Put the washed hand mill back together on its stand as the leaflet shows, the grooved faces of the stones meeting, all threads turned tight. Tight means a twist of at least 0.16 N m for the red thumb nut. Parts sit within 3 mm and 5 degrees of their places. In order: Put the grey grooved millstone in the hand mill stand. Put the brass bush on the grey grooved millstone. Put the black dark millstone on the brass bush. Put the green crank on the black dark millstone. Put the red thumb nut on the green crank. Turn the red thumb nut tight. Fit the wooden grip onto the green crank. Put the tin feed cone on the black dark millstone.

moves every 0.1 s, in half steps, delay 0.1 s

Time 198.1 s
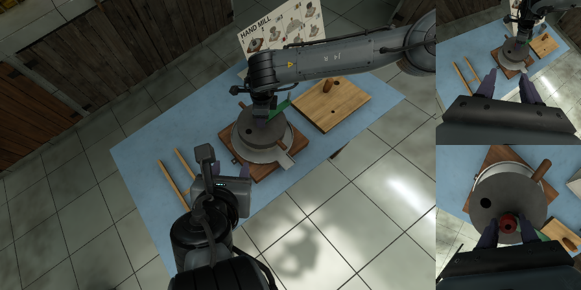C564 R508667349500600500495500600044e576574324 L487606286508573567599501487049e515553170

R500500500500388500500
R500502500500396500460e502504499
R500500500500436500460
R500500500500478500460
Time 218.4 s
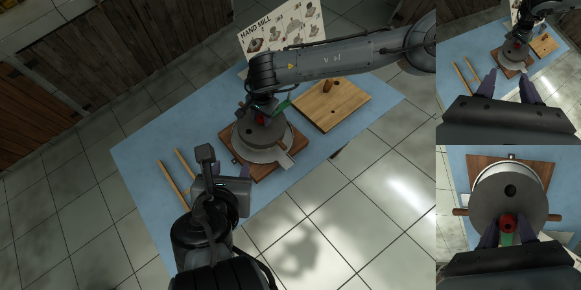C564 R508668349500600500424500564035e576575324 L487606286508573567599501487049e515553170

R500502500500508500500
R500502500500548500500
R500502500500590500500
R500502500500608500500
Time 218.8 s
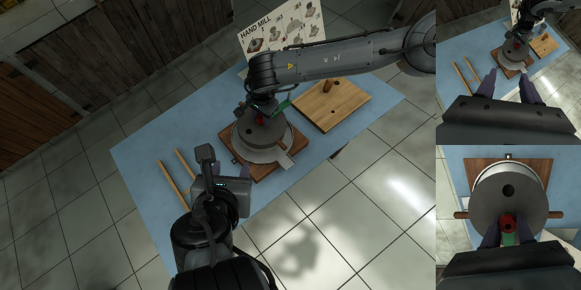C564 R508668349500600500442500581035e575577323 L487606286508573567599501487049e515553170

R500502500500612500500
R500502500500612500500
R500502500500612500500e500508496
R500502500500612500500e499498503
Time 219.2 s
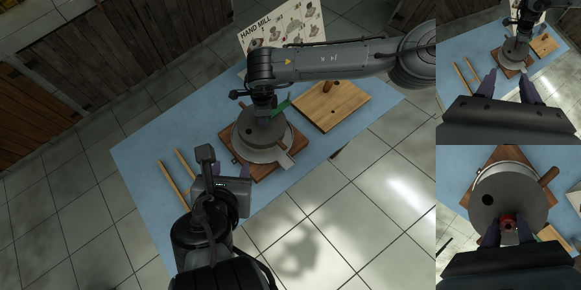C564 R508668349500600500522500598035e575580322 L487606286508573567599501487049e515553170

R500502500500612500500e500500500
R501502502500612500500e499504498
R501502502500612500500e499504498
R501502502500612500500e500500500
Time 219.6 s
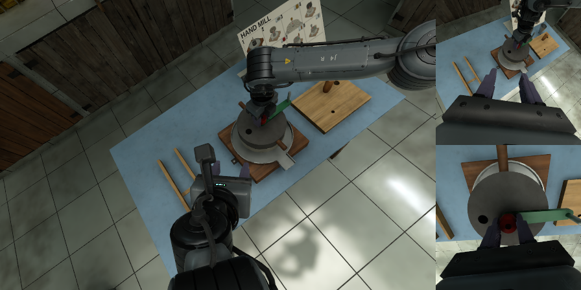C564 R508668349500600500587500549035e574580322 L487606286508573567599501487049e515553170

R501502502500612500500e501500502
R501502502500612500500e500502500
R501502502500612500500e499504498
R501502502500612500500e501498502
